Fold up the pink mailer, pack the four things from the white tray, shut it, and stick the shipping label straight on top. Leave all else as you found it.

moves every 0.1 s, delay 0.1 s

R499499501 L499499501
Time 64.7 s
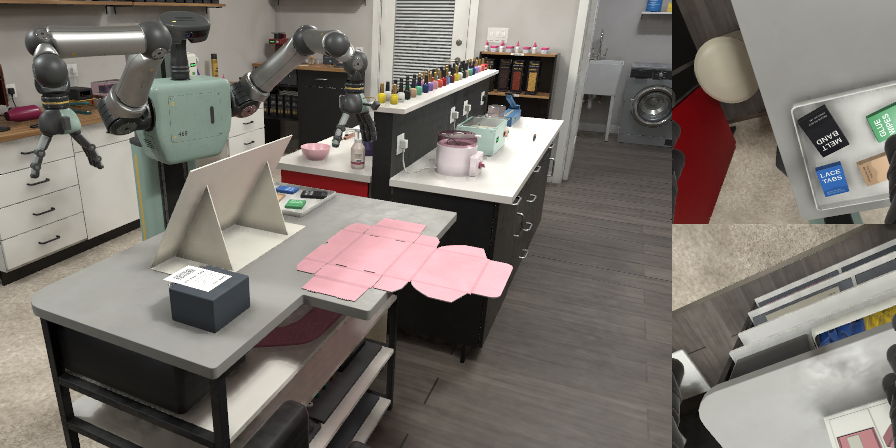C521 R331598588500600500571500570126t500425645i523574647m500574647r477574647e374525649 L514602687500600501429500430126t500576645i523426647m500426647r477426647e474529750

R499498501 L499498501
R499495501e500497499 L499496501e500497497
R500491501e501492499 L499492501e501493498
R500487501e501488499 L499487502e501489497
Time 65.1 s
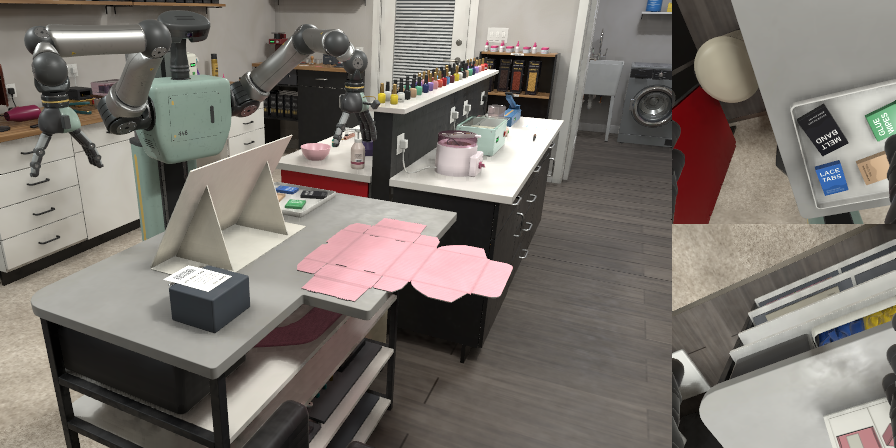C521 R331596588500600500571500570126t500425645i523574647m500574647r477574647e374523649 L514599687500600501429500430126t500576645i523426647m500426647r477426647e474527750

R499484501e500485499 L499484502e500486497
R499480501e500482499 L500480501e499482496
R499476501e500479500 L499476501e499479496
R499473501e499477501 L499473501e498478495
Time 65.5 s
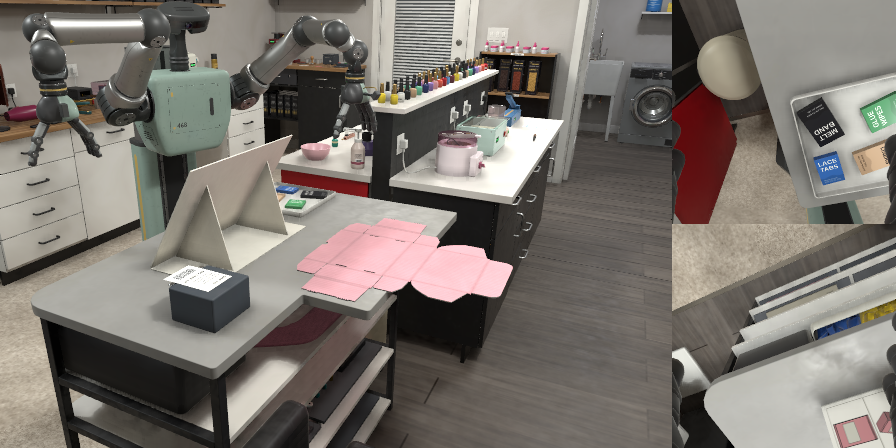C521 R331587588500600500571500570126t500425645i523574647m500574647r477574647e374515649 L514590687499600501429500430126t500576645i523426647m500426647r477426647e474519750

R500474501e499477501 L499474501e498479495
R500477502e499479500 L499476501e499480495
R499479501e500481499 L500479501e500481496
R499478501e500480499 L500479501e500480497
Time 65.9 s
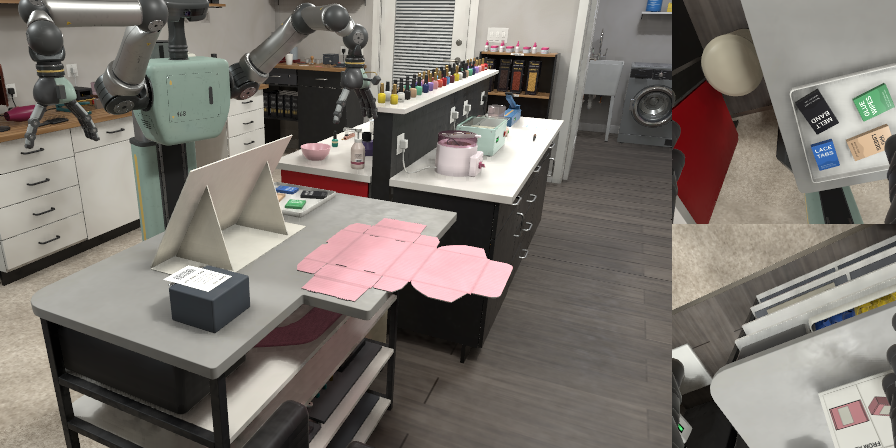C521 R331578588500600500571500570126t500425645i523574647m500574647r477574647e373505649 L514581687500600501429500430126t500576645i523426647m500426647r477426647e473510750

R499478501e500480499 L499479501e500480497
R500478502e500479500 L499478502e500480497
R500479501e501480499 L499479502e500481497
R499479501e500480499 L499478501e500481496
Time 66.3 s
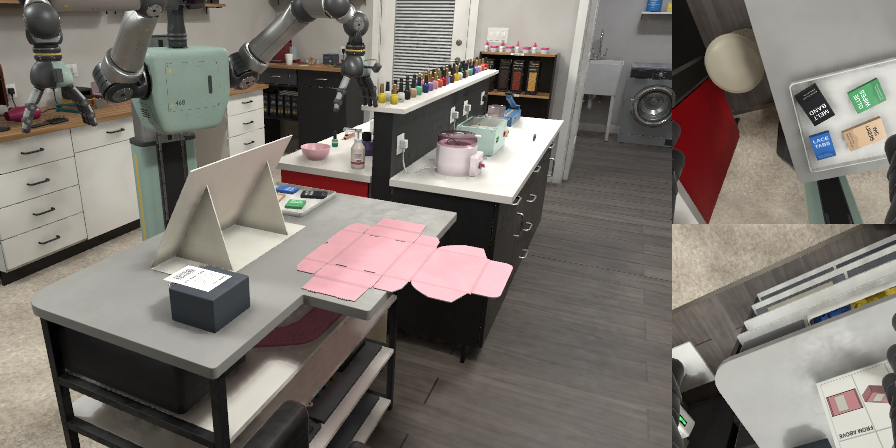C521 R331567588500600500571500570126t500425645i523574647m500574647r477574647e373496649 L514571687500600501429500430126t500576645i523426647m500426647r477426647e473500750

R499479501e500480499 L499479501e500481496
R499480501e501481499 L499480501e500482497
R500478501e501481499 L500479501e500481496
R500478501e501480499 L500478501e500480496
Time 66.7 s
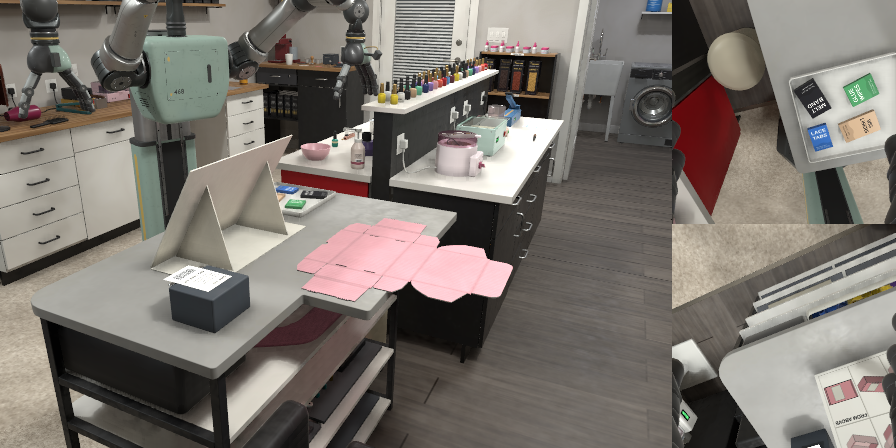C521 R331558588500600500571500570126t500425645i523574647m500574647r477574647e373487649 L514562687500600501429500430126t500576645i523426647m500426647r477426647e474491750

R499478502e500479500 L499478502e500479497
R499479502e500480499 L499479502e500480497
R499478501e500480499 L499479502e500481496
R499477501e500479499 L499478501e500480496
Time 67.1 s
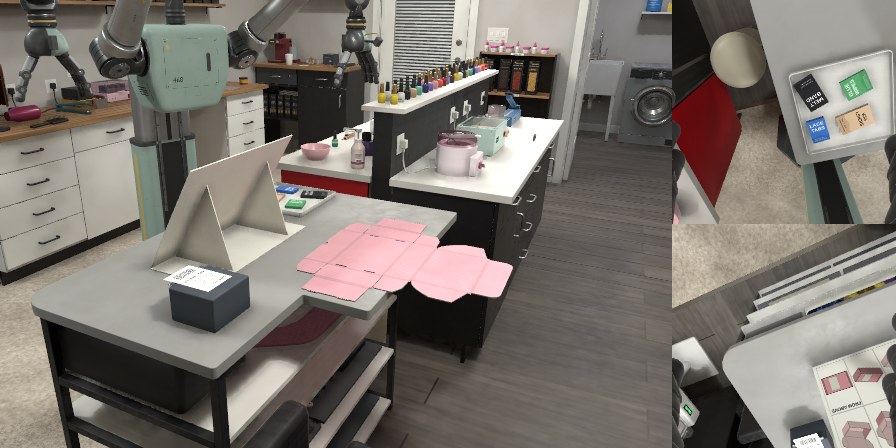C521 R331550588500600500571500570126t500425645i523574647m500574647r477574647e373478649 L514554687500600501429500430126t500576645i523426647m500426647r477426647e474482750

R500477501e500478500 L499477501e500480496
R500478501e500480500 L499478501e500480496
R499479501e500480499 L499479501e500481496
R499479502e501480499 L499479501e500480496
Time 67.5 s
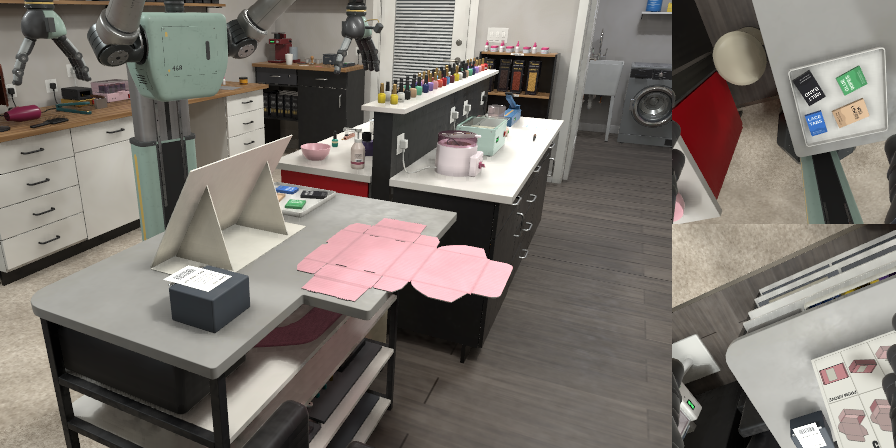C521 R331541588500600500571500570126t500425645i523574647m500574647r477574647e373468649 L514544687500600501429500430126t500576645i523426647m500426647r477426647e474473750

R499479502e501480499 L499479502e500480497
R499477501e500480499 L499477502e499480496
R499478501e500480499 L499478502e500481496
R499478501e500479500 L499478501e500480496
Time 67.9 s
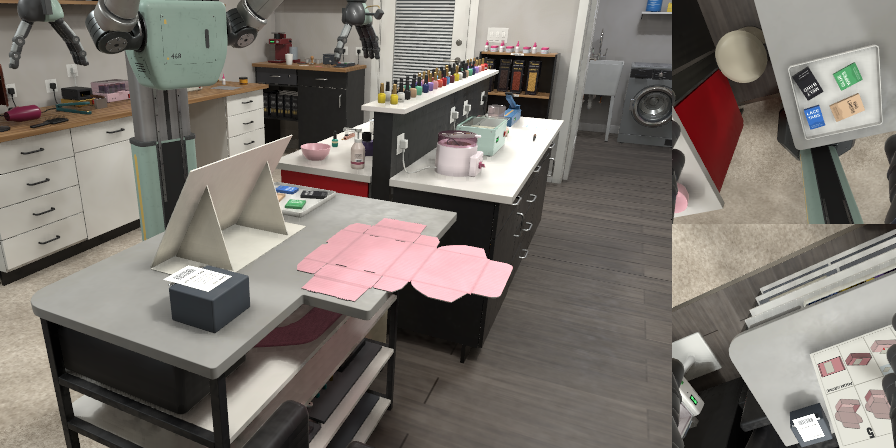C521 R331531588500600500571500570126t500425645i523574647m500574647r477574647e373459649 L514535687500600501429500430126t500576645i523426647m500426647r477426647e474463750

R500478501e500479499 L499478501e500480496
R500479501e501479499 L499479501e500480497
R499483502e502482498 L499483502e502482498
R499487502e502486498 L499487502e502486498
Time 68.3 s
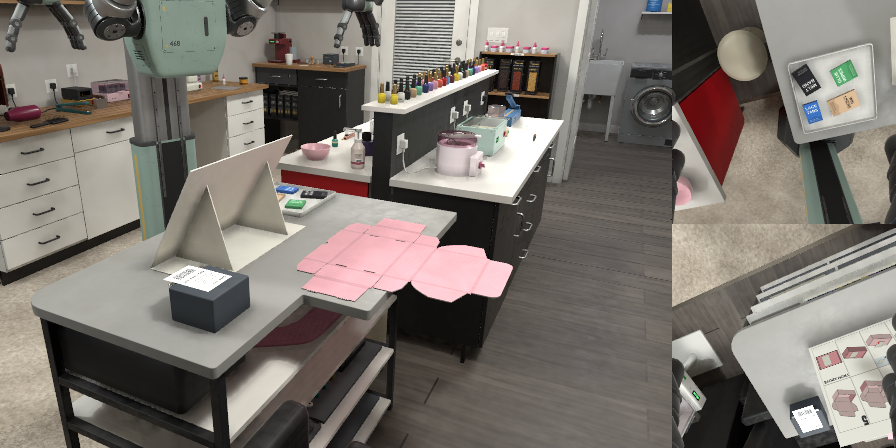C521 R331523588500600500571500570126t500425645i523574647m500574647r477574647e373450649 L514526687500600501429500430126t500576645i523426647m500426647r477426647e474454750

R499491501e501491498 L499491501e501492497
R500495501
L499498501
R499498501
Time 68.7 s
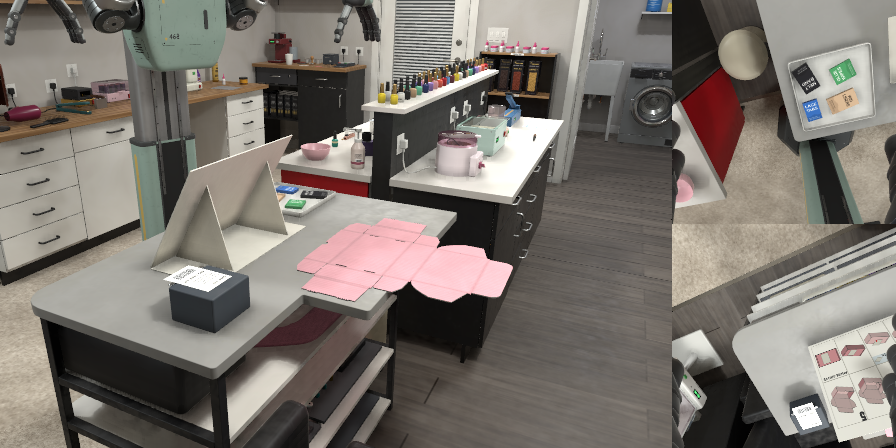C521 R331521588500600500571500570126t500425645i523574647m500574647r477574647e374447649 L514525687499600501429500430126t500576645i523426647m500426647r477426647e474452750

L499498502
hold
hold
hold
R499499501
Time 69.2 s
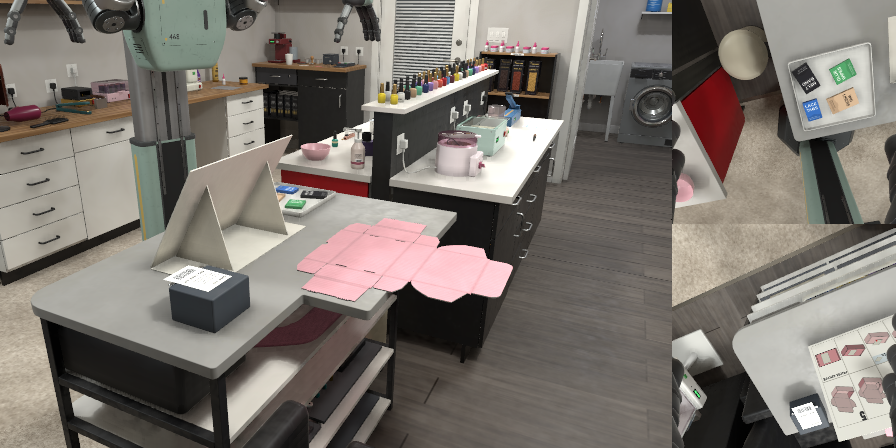C521 R331521588500600500571500570126t500425645i523574647m500574647r477574647e374447649 L514524687500600501429500430126t500576645i523426647m500426647r477426647e474452751

R497500501500500501500
R495501501
R494501501499500502500
R492502501499500502500
R491502501500500503500e506509494
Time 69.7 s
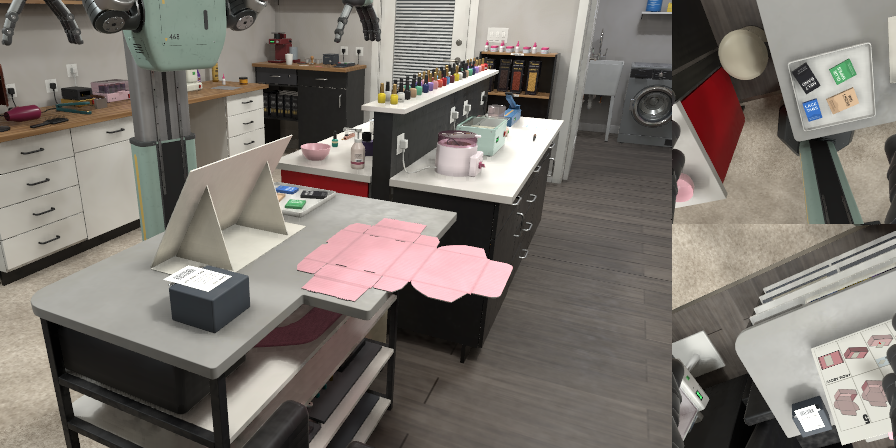C521 R328522587497600499571503570126t500425645i523574647m500574647r477574647e375448648 L514524687500600501429500430126t500576645i523426647m500426647r477426647e474452751

R489503501500501504500e506511492
R488503501499501504500e507512493
R487504501499500504500e507512494
R485503501499500505500e507513493
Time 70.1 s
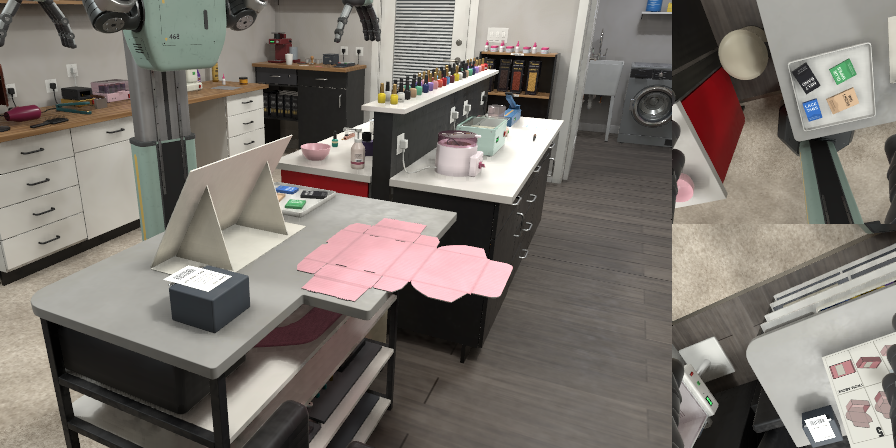C521 R324523587492600499572507570126t500425645i523574647m500574647r477574647e377453645 L514524687500600501429500430126t500576645i523426647m500426647r477426647e474452751

R483502502499500506500e508514493
R482502502499500507500e508516492
R481502501499500508500e509518492
R480501501499499508500e509520492
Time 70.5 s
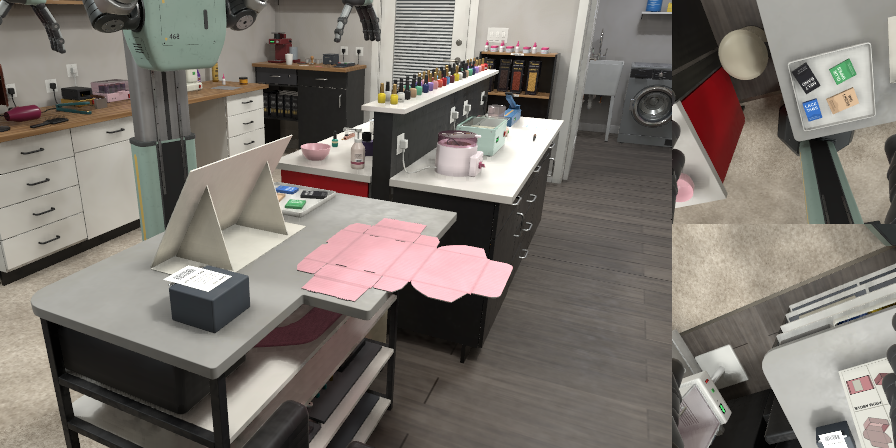C521 R316525587483598498570514570126t500425645i523574647m500574647r477574647e381460642 L514524687500600501429500430126t500576645i523426647m500426647r477426647e474451751

R479500502499499509500e509521492
R478499503499499510500e510522493
R478497503499498511500e510524493
R477495503499498511500e510527492
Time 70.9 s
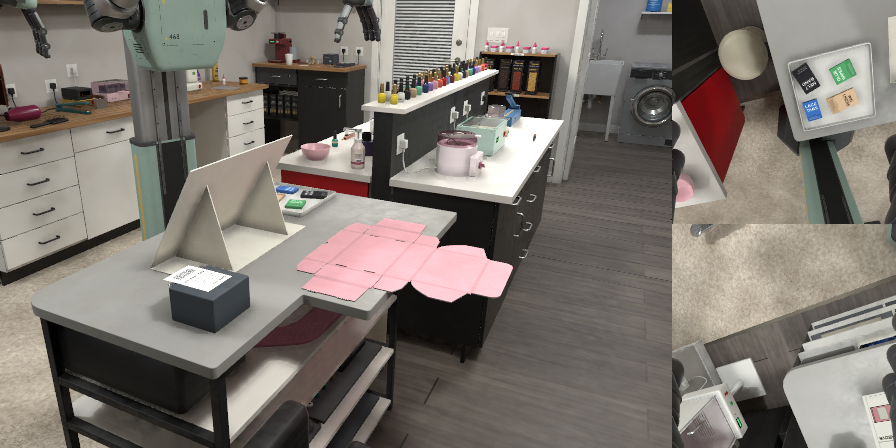C521 R307525588470595496567524571126t500425645i523574647m500574647r477574647e384469639 L514524687500600501429500430126t500576645i523426647m500426647r477426647e474451751

R477493502499498512500e509528492
R478491503499497513500e509529494
R479489503500496514500e510532495
R480486503500495515500e509534495
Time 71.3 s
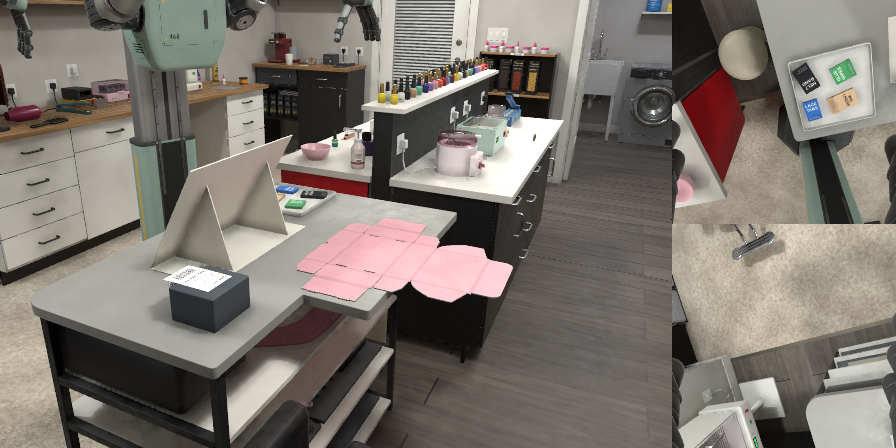C521 R297521588453588493558537573126t500425645i523574647m500574647r477574647e388481635 L514524687500600501429500430126t500576645i523426647m500426647r477426647e474452751

R481484502500495516500e508535496
R483482502500494517500e508537498
R486479501501493518500e508540499
R490477501501493518500e505541499
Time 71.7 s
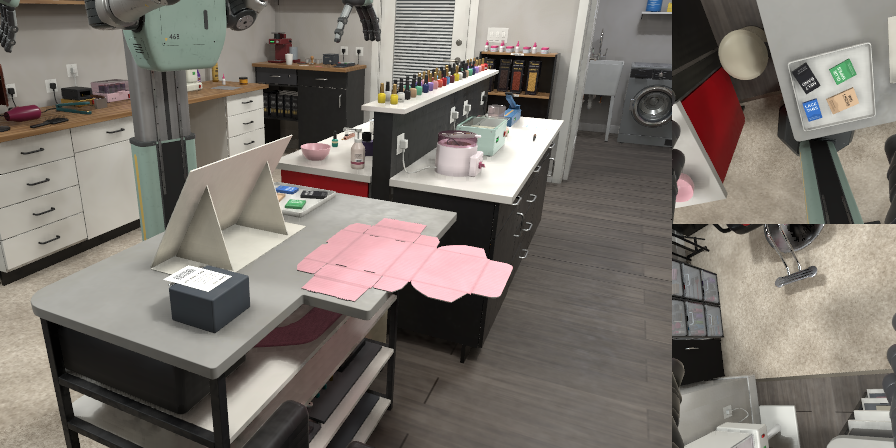C521 R288513589431572488538549578126t500425645i523574647m500574647r477574647e391497634 L514524687500600501429500430126t500576645i523426647m500426647r477426647e474452751

R493476500502492519500e505541501
R497474499502491520500e504541503
R502473499503491520500e501543504
R506472498504490521500e499545506
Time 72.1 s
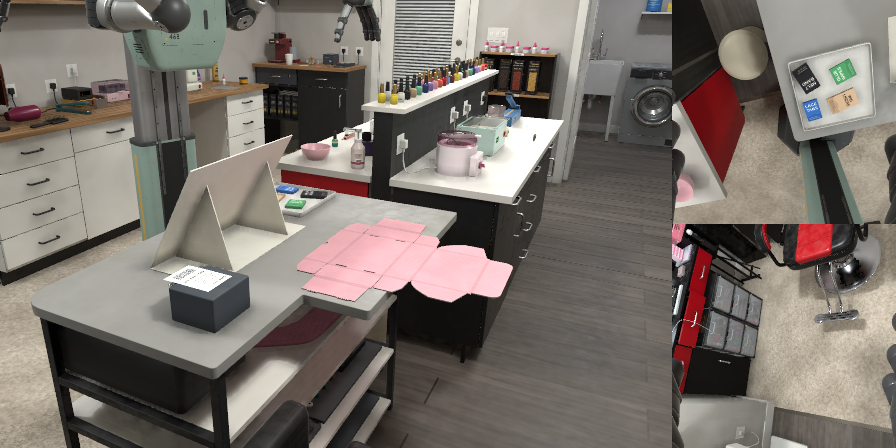C521 R287503588417553481516554583126t500425645i523574647m500574647r477574647e392514635 L514524687500600501429500430126t500576645i523426647m500426647r477426647e474452751

R512472496505489523500e498546509
R518472495505488524500e496548511
R524474495506487524500e494548513
R529477495507487524500e492546515
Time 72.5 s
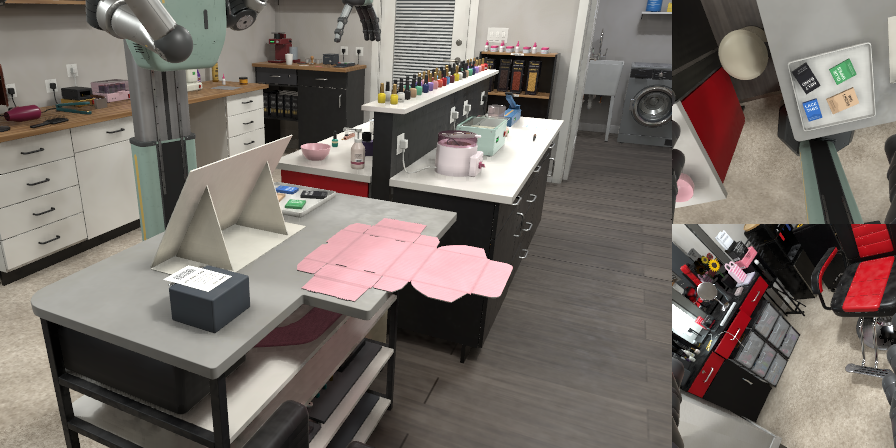C521 R293490585408524469483547587126t500425645i523574647m500574647r477574647e390534639 L514524687499600501429500430126t500576645i523426647m500426647r477426647e474452751

R536479494508487525500e490547518
R541483495508487526500e487546520
R546487495508486526500e484546522
R546491497507487526500e479544520
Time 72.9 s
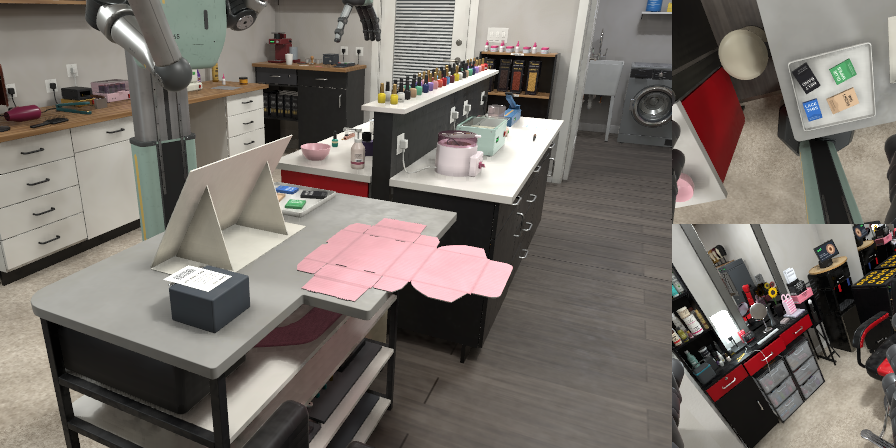C521 R311481582412495452452524585126t500425645i523574647m500574647r477574647e385553647 L514524687500600501429500430126t500576645i523426647m500426647r477426647e474451751

R543492501504490526500e470544516
R536491504497494525500e457543507
R527490506491496522500e444539498
R522491507487496520500e436532493
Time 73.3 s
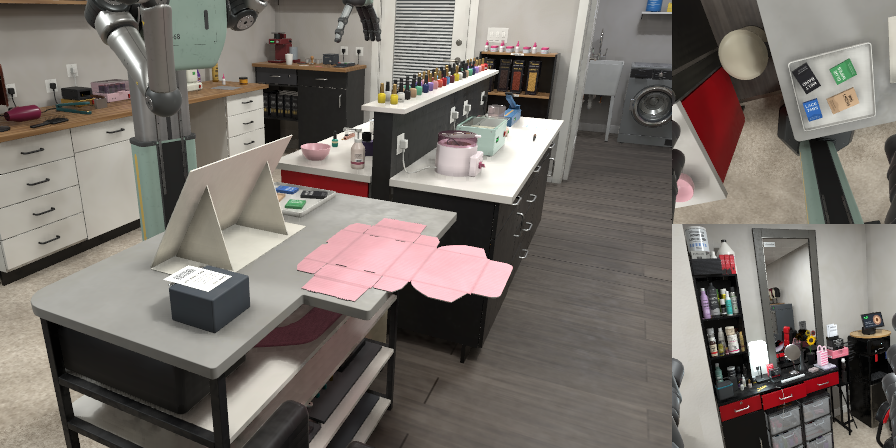C521 R330477582427464442438500578126t500425645i523574647m500574647r477574647e367572651 L514524687499600501429500430126t500576645i523426647m500426647r477426647e474452751

R524493508486495520500e433525492
R529498509486493520500e431519494
R535504510488491521500e429513495
R541511510489489522500e429506497
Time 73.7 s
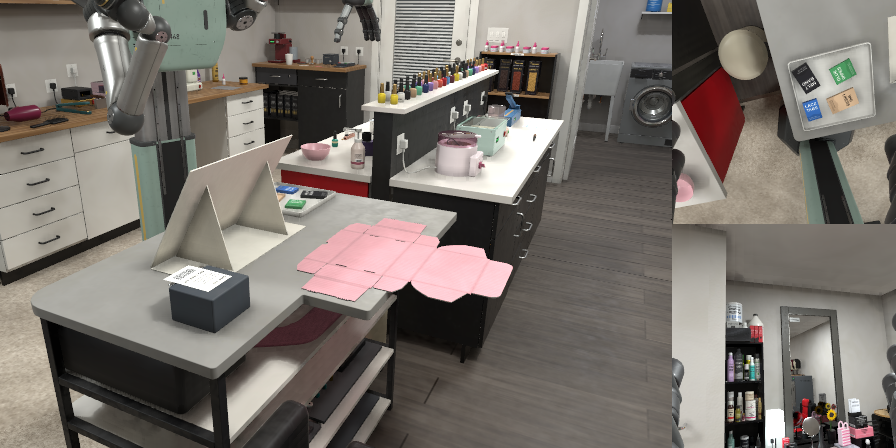C521 R342474586448434446431495572126t500425645i523574647m500574647r477574647e337580648 L514524687500600501429500430126t500576645i523426647m500426647r477426647e474451751

R547520509491487524500e431499497
R557530506493487527500e436491494
R568544502494490531500e447483488
R578562498493493537500e456476482
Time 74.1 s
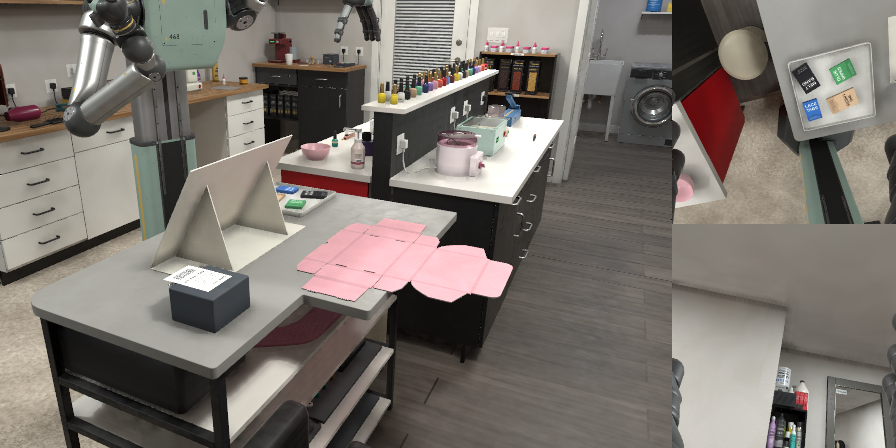C521 R366485589487415449424475560126t500425645i523574647m500574647r477574647e310577646 L514524687500600501429500430126t500576645i523426647m500426647r477426647e474452751

R582578496492492543500e461471478
R579579493495488545500e466466475
R574567492503483543500e473464475
R565549496510483539500e480465477
